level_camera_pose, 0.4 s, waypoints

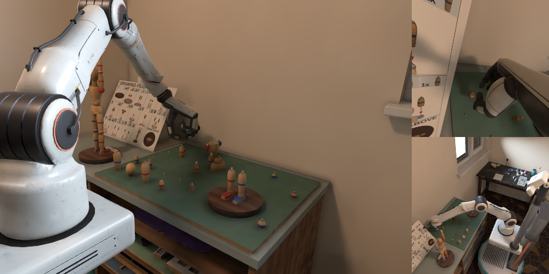R -82 368 1186, 0 100 -1, 97 0 23, 3, tips 24 49 154, 26 85 156, 9 62 105, -14 57 94, -31 56 84. Base. Camera 435, 1 29 96, 100 -4 0
R479592547500600499597500523003t500500500i500500500m500500500r500500500l500500500 B500500500

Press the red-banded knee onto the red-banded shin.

R480595547500600500597500524003l501500500
